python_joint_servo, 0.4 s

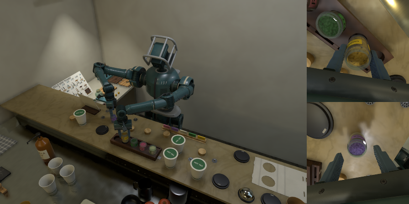R joints 123 57 -116 117 -73 84 -65, 396 -245 99, -1 0 -100, -87 -49 1, 64. L joints 103 -3 -104 47 -70 89 -101, 561 -22 90, -1 0 -100, 50 -87 -1, 47. Torso joints 503. Base. Camera 1340 615 1063, -72 -38 -58, -46 89 -2
right.servo_j([2.151, 0.990, -2.032, 2.036, -1.274, 1.475, -1.128])
right.gripper.move(0.064)
left.servo_j([1.796, -0.061, -1.818, 0.826, -1.224, 1.546, -1.764])
left.gripper.move(0.047)
torso.move(0.503)
base.move(0.000, 0.000, 0.000)

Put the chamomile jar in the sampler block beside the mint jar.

left.servo_j([1.748, -0.052, -1.837, 0.855, -1.250, 1.494, -1.749])
left.gripper.move(0.038)
